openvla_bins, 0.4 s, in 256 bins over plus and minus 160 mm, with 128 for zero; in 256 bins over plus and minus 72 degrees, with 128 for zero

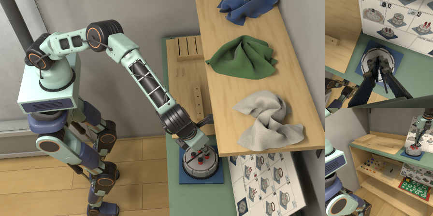R 147 141 1323, 38 39 84, 60 58 -55, 4. Base. Camera 2109, -9 -63 -77

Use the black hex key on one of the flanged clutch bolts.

128 127 129 128 134 136 0 128 128 128
